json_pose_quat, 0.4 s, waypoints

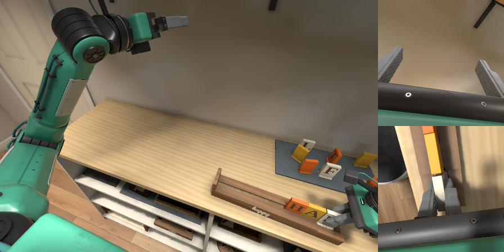R 462 -281 73, 1 34 -94, 100 -5 -1, 11. L 577 259 494, 93 -35 -7, -31 -90 32, 110. Base. Camera 133 30 594, 70 27 -66, 35 -94 0
{"right": {"position": [0.462, -0.281, 0.073], "rotation": [0.122, -0.713, -0.679, -0.123], "gripper": 0.011}, "left": {"position": [0.577, 0.259, 0.494], "rotation": [0.229, 0.732, -0.011, 0.642], "gripper": 0.110}, "base": [0.000, 0.000, 0.000]}

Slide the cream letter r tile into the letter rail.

{"right": {"position": [0.464, -0.251, 0.073], "gripper": 0.000}}
